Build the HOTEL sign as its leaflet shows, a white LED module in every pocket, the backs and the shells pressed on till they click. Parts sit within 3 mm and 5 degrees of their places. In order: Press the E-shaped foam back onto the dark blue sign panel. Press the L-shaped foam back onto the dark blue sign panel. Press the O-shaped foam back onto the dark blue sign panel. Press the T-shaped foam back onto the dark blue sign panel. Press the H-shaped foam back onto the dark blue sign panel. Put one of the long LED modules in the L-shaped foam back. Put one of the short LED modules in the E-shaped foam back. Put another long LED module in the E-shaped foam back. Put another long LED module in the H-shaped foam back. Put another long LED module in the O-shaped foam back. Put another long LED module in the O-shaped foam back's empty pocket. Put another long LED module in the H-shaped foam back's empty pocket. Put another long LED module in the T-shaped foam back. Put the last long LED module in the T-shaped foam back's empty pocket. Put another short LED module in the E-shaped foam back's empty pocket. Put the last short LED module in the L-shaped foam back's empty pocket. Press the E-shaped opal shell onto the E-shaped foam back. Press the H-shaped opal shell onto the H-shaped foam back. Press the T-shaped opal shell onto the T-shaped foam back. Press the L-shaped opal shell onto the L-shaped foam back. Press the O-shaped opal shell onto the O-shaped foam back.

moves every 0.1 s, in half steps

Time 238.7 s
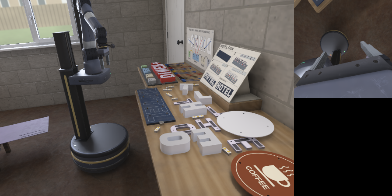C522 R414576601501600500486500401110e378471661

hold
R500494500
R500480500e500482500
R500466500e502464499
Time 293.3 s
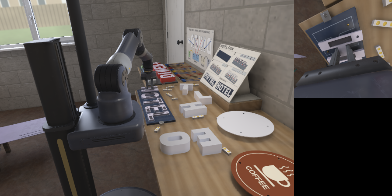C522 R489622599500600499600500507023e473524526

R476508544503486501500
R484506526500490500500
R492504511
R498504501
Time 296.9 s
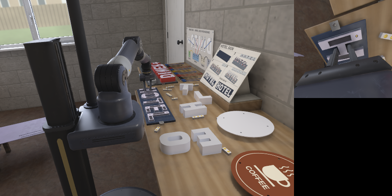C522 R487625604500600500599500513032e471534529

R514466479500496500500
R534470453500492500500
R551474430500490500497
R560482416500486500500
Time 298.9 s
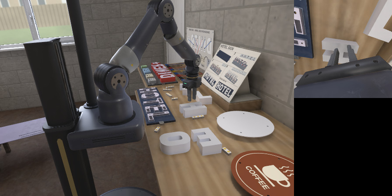C522 R553615515500600500580500560029e507494484

R566496411499486498500
R566500411499486498500
R563508410500486500500
R561520411500486500500
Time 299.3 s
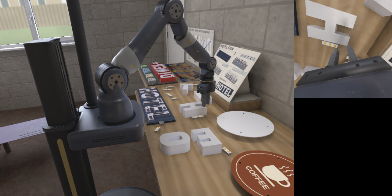C522 R566615499500600501574500567029e515495473

R554530422499488498500
R543538436499490498500
R528538458500492500500
R514530479
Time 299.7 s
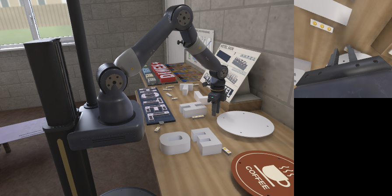C522 R575623485500600501569500573029e524502467

R502518492
R499508498
hold
R499500498
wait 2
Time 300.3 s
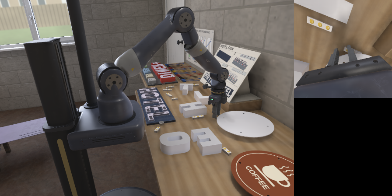C522 R576626484500600500568500573029e525504467

hold
hold
R497498499
R496498500
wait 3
R503498496
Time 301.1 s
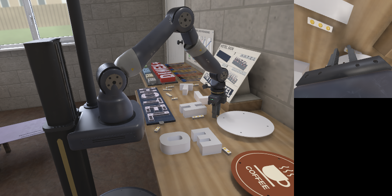C522 R576626484500600500568500573029e525504467

R505498493
R510500488
R510500485
R512498485
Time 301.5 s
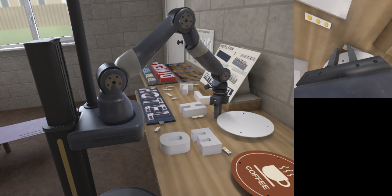C522 R578626483500600500568500573029e526505466

R514498484
R516498483
R516498483
R512498485
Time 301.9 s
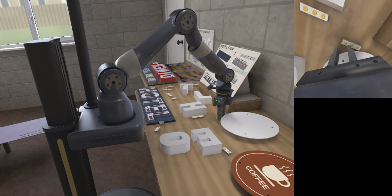C522 R581626479500600500568500573029e527506463

R511498487
R510498488
R508500489
hold
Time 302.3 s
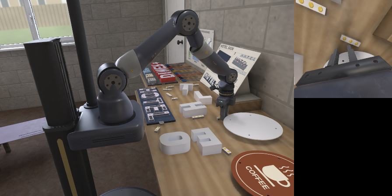C522 R584626477500600500568500573029e529507462

hold
R495496503
R492496506
R492498506
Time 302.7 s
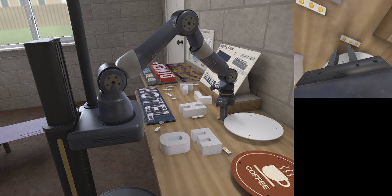C522 R583626477500600500568500573029e528507462

hold
hold
hold
R486494496500512500500
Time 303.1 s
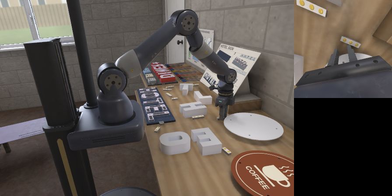C522 R583626478500600500568500573029e528507463

R472488494500526500495
R453484493499542498500
R440486493499556498500
R431488494500564500500
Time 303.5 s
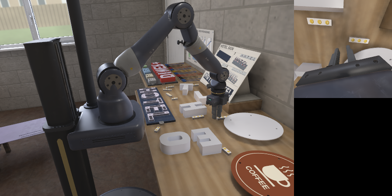C522 R572624476501600500590499544024e524500462

R426488494501568502500
R425490495500570500500
R426492496500570500500
R430492501501564502500
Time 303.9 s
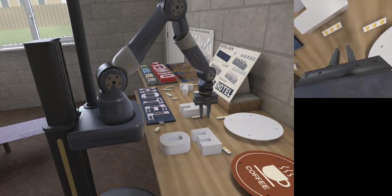C522 R556622476501600500600499493024e517492463

R444494505501556502500
R478494514500550500500
R513496520500548500500
R545496521500556500500
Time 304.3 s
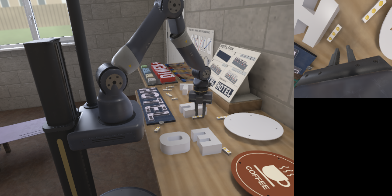C522 R554621479500600500590500456024e514490465

R561498517501564502500
R571496514500570500500
R570496513500570500500
R569498511500570500500
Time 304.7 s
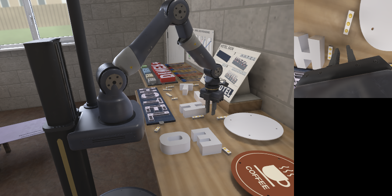C522 R568620482500600500561500421024e520496466

R568498509500568500500
R561500508501560497500
R548500506501550497500
R533502503500534500500
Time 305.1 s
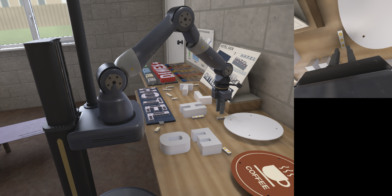C522 R582621485500600500517500402024e525503466

R521502500500520500500
hold
R500500500
hold
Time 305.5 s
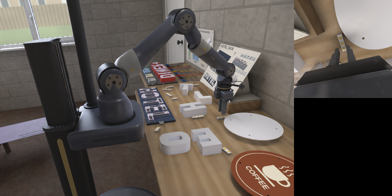C522 R584621485500600500512500401024e526505466

hold
R499498498
hold
R499502498
R499518498
R499536498
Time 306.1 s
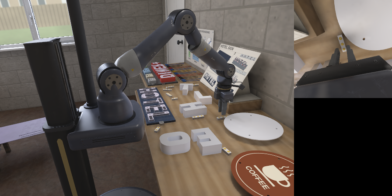C522 R584623485500600500512500401024e527506466

R497540499
R497530499
R497516499
hold
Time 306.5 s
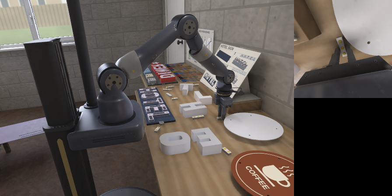C522 R584630485500600500512500401024e529511467

hold
R499498498502500499484
hold
hold
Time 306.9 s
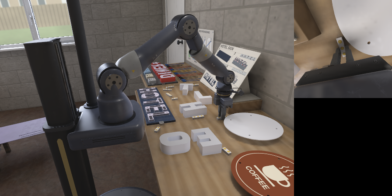C522 R584630485500600501512501401016e529511467

hold
hold
hold
R495496498
R482488496
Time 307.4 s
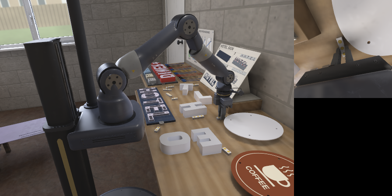C522 R584630485500600501512501401015e529511467

R468482494
R442478492
R418478491
R404480490
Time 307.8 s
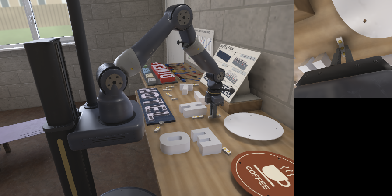C522 R569625483501600501512501401015e523501467

R398484491
R395488494
R393488498
R395488503
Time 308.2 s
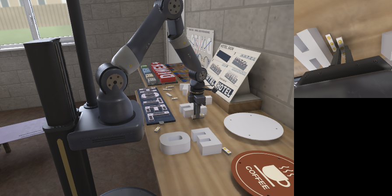C522 R547623483501600501512501401015e514491468

R394490509
R395490519
R399490531
R406492545
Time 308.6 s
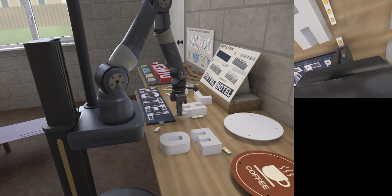C522 R525622488501600500512500401015e504484473

R412494556
R415496561
R419500556
R425504542
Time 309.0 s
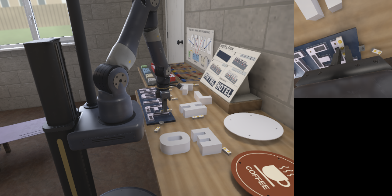C522 R507621500501600500512500401015e493482483

R435506527501498502500
R457506516
R474508507
R489508501
